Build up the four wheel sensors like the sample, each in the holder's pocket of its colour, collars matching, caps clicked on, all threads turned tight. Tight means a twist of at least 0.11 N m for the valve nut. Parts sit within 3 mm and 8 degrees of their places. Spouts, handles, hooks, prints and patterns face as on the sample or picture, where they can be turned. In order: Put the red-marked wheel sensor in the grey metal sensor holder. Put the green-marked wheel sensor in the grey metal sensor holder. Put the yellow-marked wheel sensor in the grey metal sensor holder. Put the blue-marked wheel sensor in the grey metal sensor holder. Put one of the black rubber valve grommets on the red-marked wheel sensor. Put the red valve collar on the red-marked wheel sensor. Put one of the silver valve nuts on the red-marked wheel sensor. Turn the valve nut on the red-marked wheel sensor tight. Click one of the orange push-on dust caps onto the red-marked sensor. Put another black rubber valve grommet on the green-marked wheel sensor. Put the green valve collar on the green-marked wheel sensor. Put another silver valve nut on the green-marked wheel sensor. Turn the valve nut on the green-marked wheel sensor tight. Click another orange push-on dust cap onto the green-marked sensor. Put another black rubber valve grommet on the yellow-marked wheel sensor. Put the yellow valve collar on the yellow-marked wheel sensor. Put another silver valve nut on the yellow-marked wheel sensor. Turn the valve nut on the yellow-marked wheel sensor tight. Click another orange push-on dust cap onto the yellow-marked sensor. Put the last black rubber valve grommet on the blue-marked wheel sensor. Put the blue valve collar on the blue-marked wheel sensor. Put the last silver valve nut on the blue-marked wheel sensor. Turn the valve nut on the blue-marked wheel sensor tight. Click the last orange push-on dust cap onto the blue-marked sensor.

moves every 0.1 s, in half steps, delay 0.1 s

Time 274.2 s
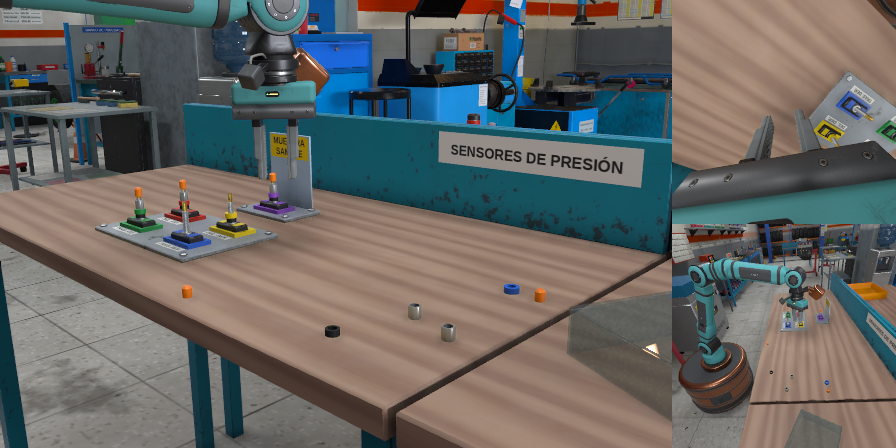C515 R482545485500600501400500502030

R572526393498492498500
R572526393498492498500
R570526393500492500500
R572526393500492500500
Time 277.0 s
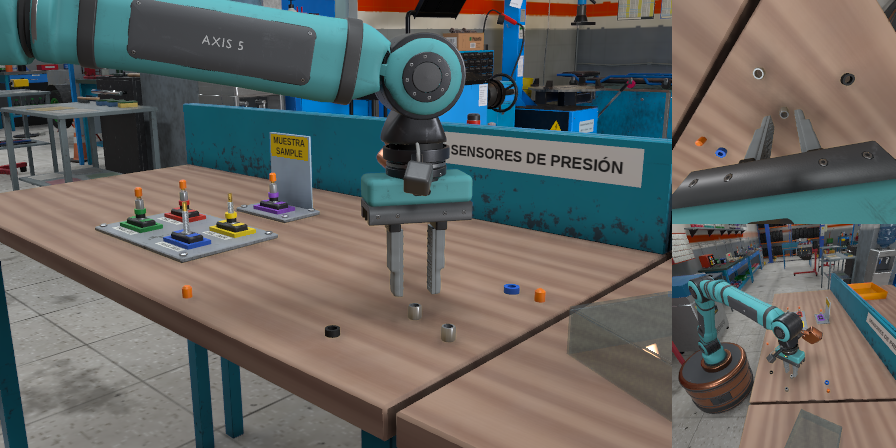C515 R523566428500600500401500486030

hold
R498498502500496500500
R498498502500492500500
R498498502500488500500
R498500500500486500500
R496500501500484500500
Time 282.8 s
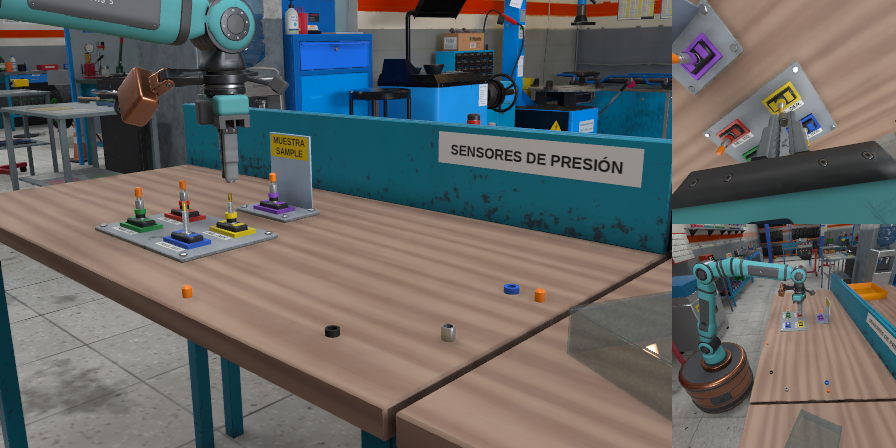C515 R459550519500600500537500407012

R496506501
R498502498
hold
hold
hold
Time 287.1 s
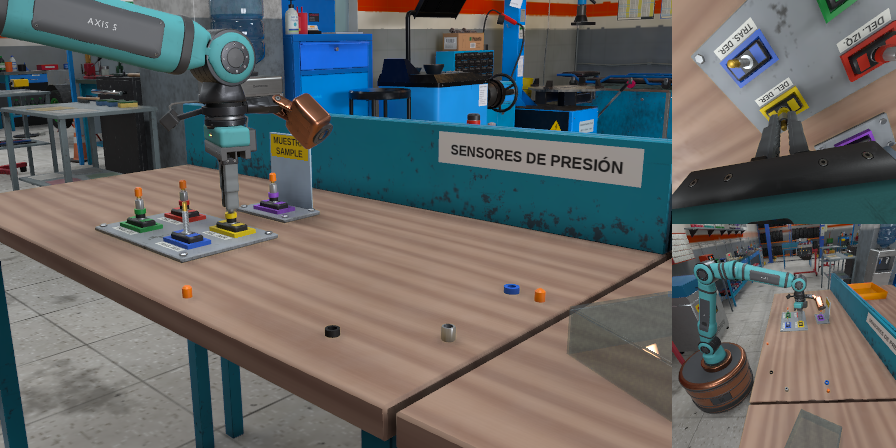C515 R458562519500600500471500596012

R498500498500634500500
R498500498500634502500
R497500496500636502500
R498500498500636502500
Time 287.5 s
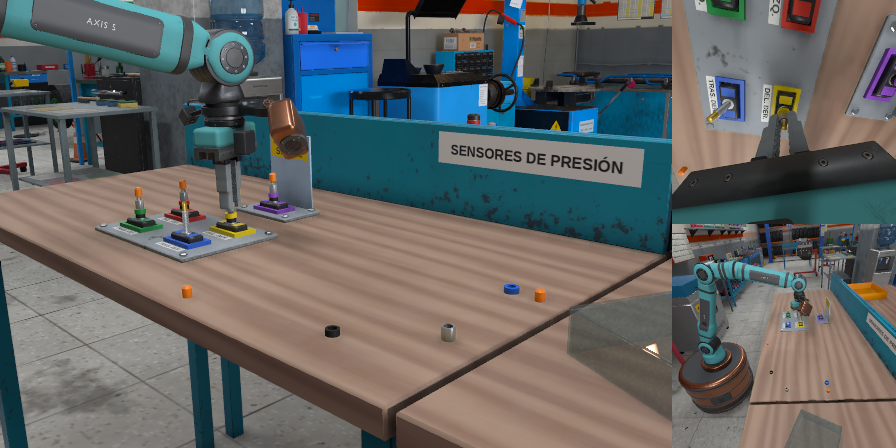C515 R458562519500600501550499586012

R498500498498636502500
R498500498498636502500
R500500498500636502500
R500500498500636502500
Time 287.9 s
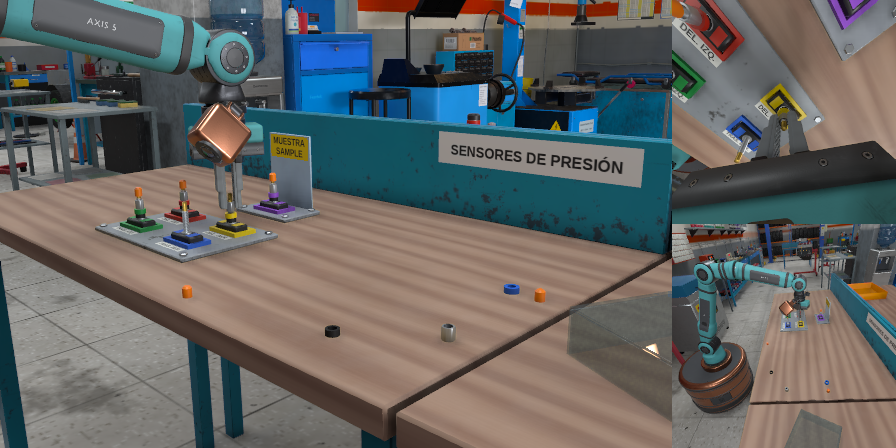C515 R458562519500600500598500521012

R500500498500636502500
R498500498500628502500
R498498498500590500500
hold
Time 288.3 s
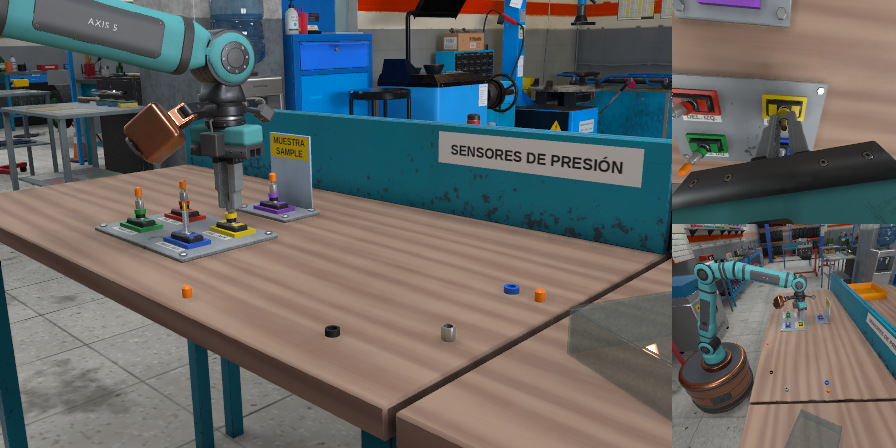C515 R458562519500600500583500444012

hold
hold
hold
R499498496500500500510
R499498496500500500509
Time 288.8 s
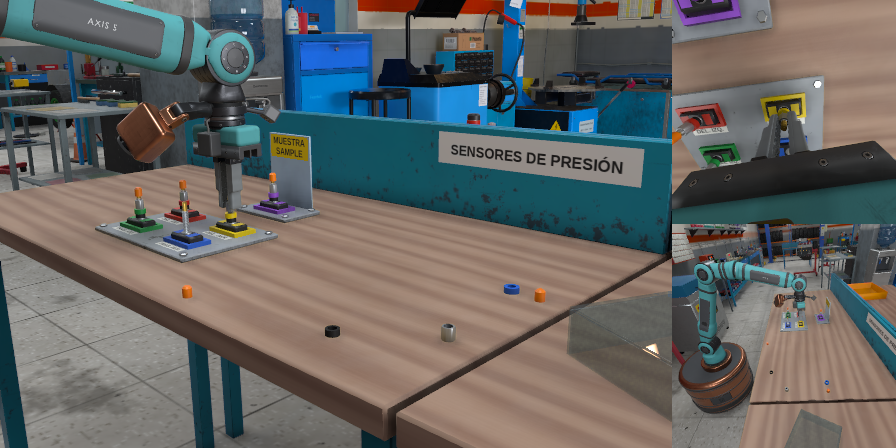C515 R458562519500600500576500435012

R500498498
hold
R500498498500476500500
R500498498500432500500
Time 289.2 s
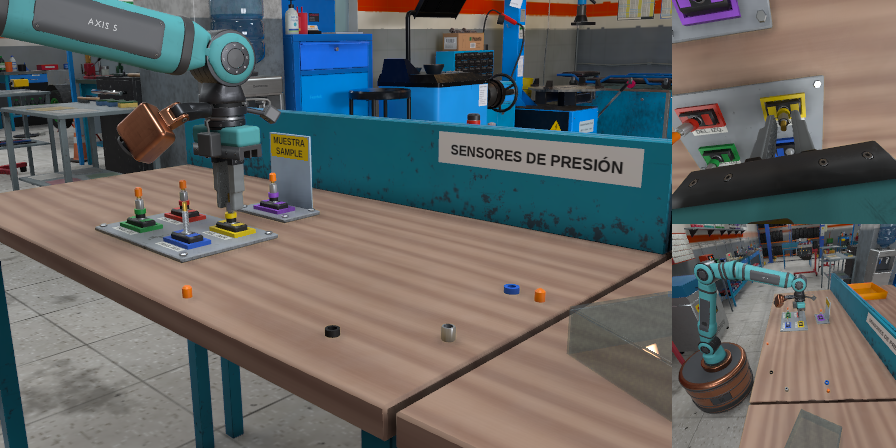C515 R458562519500600500576500435021

R500496498500394500500
R498496498500374500500
R498496498500368500500
R498498498500366500500
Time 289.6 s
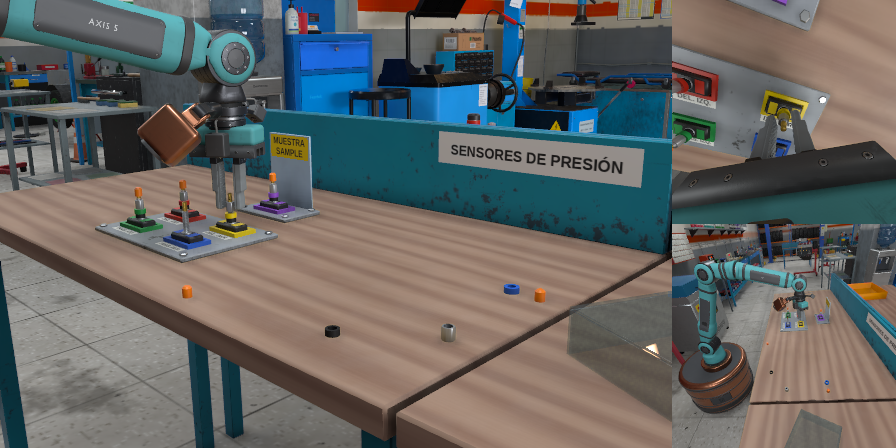C515 R458562519500600500599500483021

R500498498500366500500
R500498498500366500500
R499496496502366500500
R499496496502366500500
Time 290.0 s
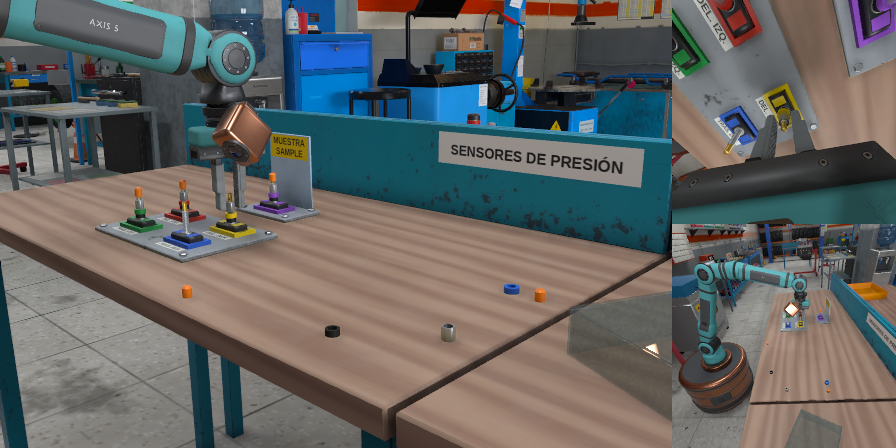C515 R458562519499600500579501561021

R499496496502368498500
R498496498502368498500
R498496498502368500500
R498496498500366500500
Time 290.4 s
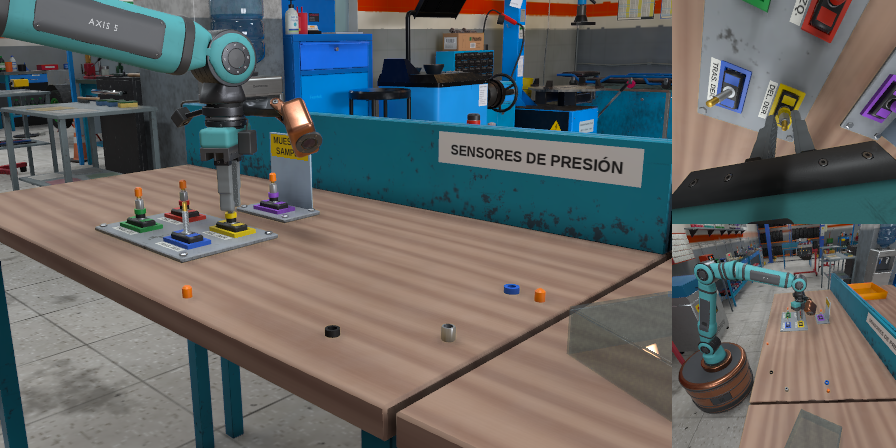C515 R458562519500600500510500600021

R500498498500366500500
R500498498502366500500
R500498498502366500500
R500496498502368500500
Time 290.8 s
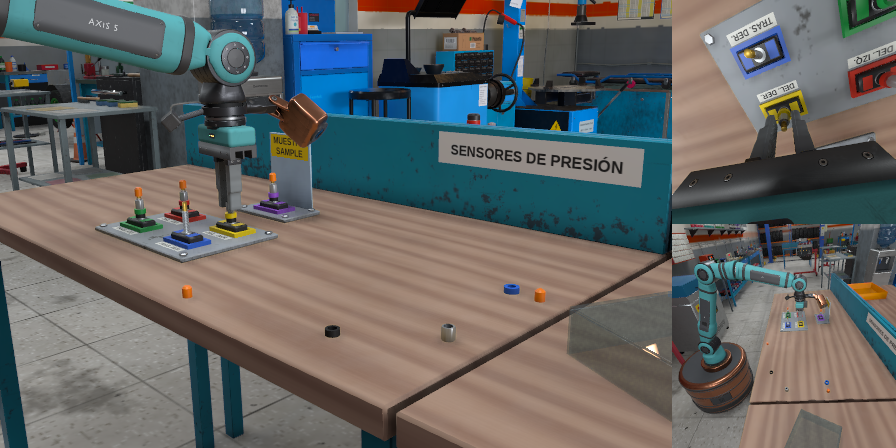C515 R458562519500600499433500575021

R500496498500368500500
R500496498500368500500
R500498498500366500500
R497498496500366502500
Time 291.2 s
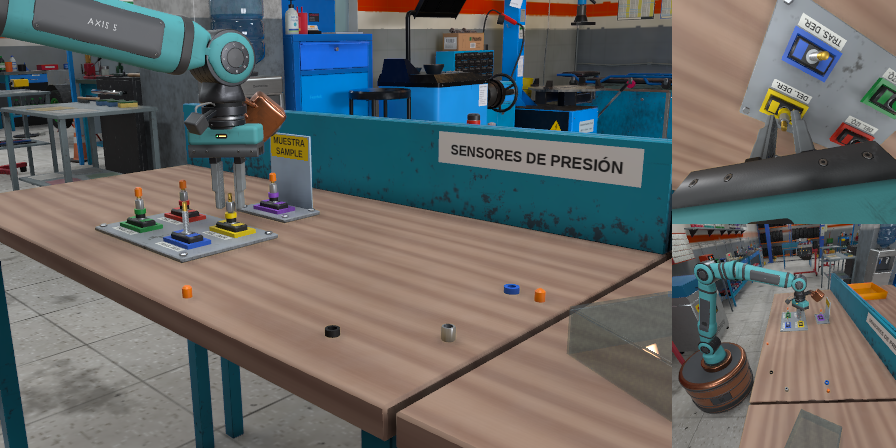C515 R458562519500600500401500512021

R497496496500366502500
R500496498500368502500
R500496498500368500500
R500498498500366500500
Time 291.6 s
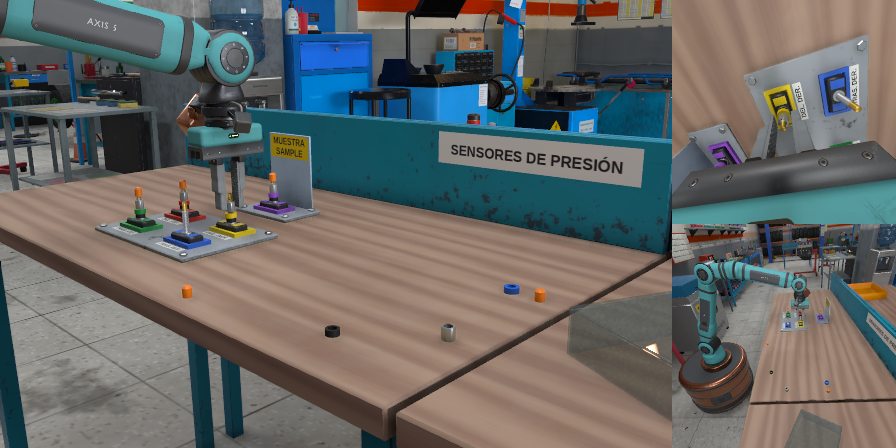C515 R458562519500600500431500428021

R500498498500366500500
R500496498500366500500
R500496498500392500500
R498496498498436500500
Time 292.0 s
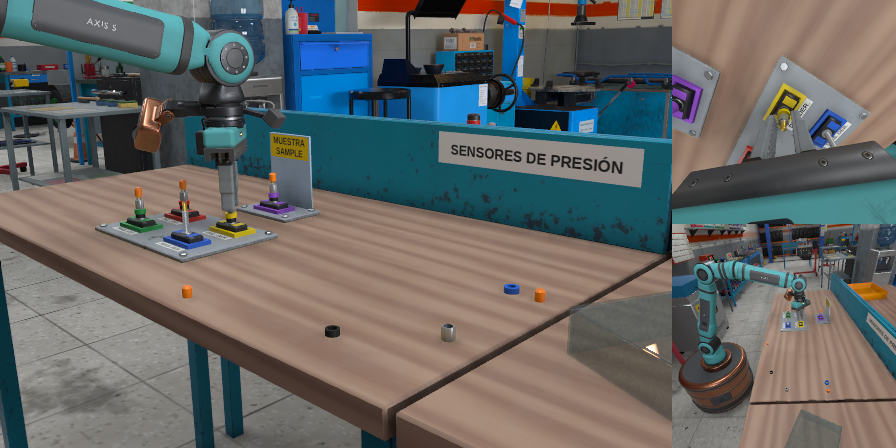C515 R458562519500600500506500400021

hold
hold
R500498498500500500500
hold
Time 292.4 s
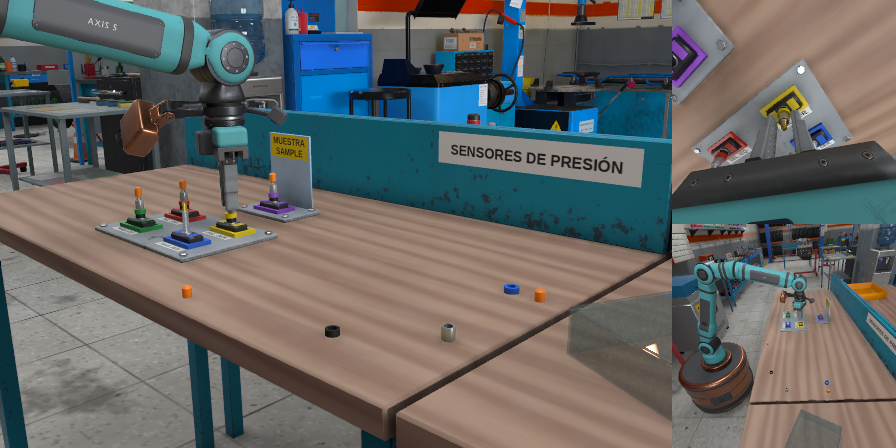C515 R458562519500600500533500406021

hold
R499496496500500500479
hold
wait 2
R498498498500524500500
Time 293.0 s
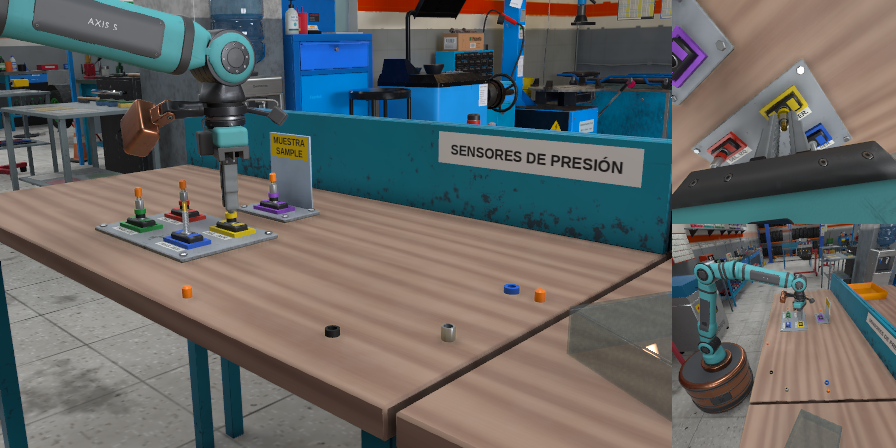C515 R458562519500600500534500406014

R498498498500568500500
R498498498500608500500
R500498498502628500500
R500498498502632500500
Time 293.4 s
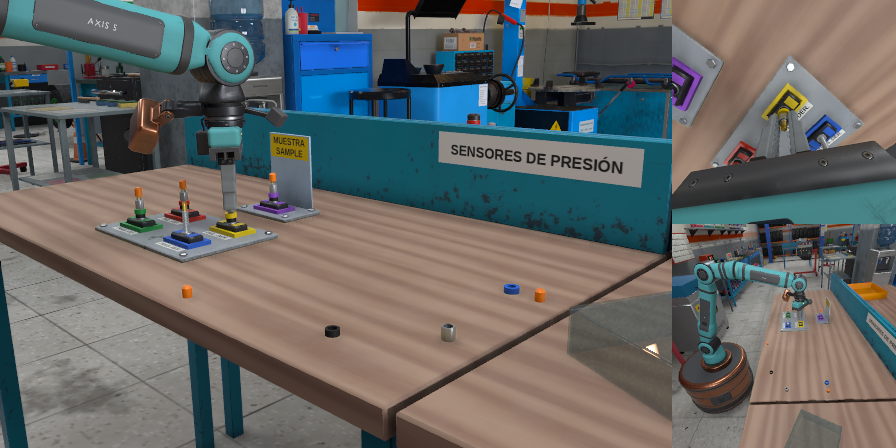C515 R458562519500600499501499400014

R499498496502632500500
R499498496502634500500
R498498498502634500500
R498498498500634500500
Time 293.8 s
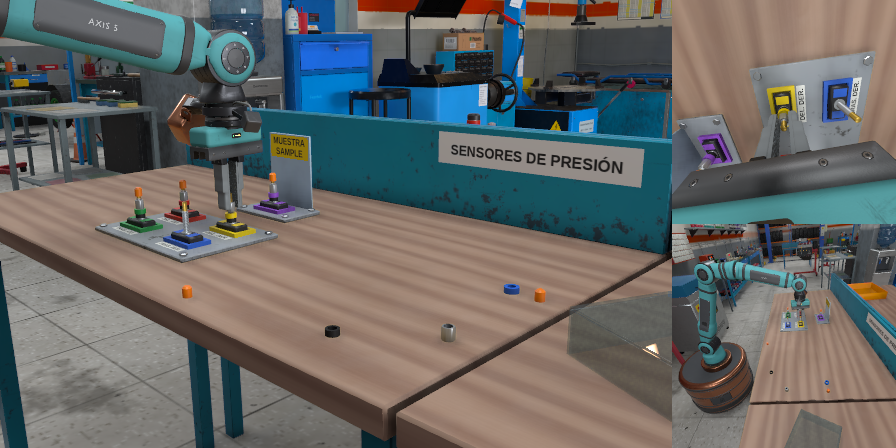C515 R458562519500600500428500431014

R498498498500632500500
R500498498500632500500
R499498496500634500500
R499498496500634498500
